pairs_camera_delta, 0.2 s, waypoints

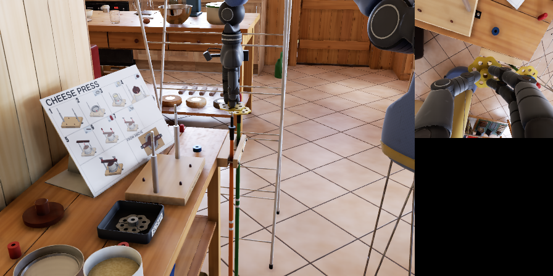R 78 -122 1351, 3 91 41, -2 -41 91, 13, tips 0 -18 176, 15 18 177, -15 16 178. Base. Camera 630, -1 -91 -40

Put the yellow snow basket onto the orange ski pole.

position x=+0 y=+7 z=+3 rotation rx=-0.2 ry=+0.1 rz=-0.1 grip=-13 thumb thumb_x=+0 thumb_y=+7 thumb_z=-3 index index_x=+0 index_y=-4 index_z=-1 middle middle_x=+0 middle_y=-7 middle_z=-2 | base forward=+0 left=+0 turn_left=+0.0
